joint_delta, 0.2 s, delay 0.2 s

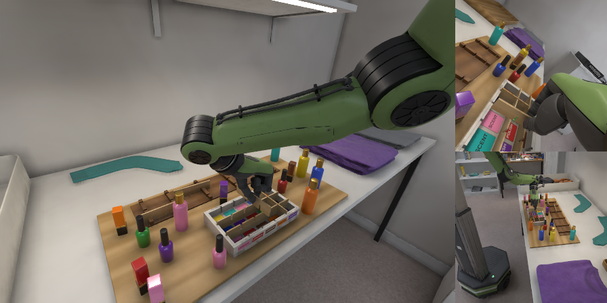R joints 4 27 66 -110 135, 260 -458 95, -19 -1 -98, -84 -52 16, 0, tips 15 40 125, 16 52 126, 6 45 63, -10 43 56. Torso joints 919. Base. Camera 339 -54 418, -2 -89 -45, -100 1 3

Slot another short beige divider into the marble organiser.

R533486455501521501t501512496i502488495m500500500r500500501 B500500500
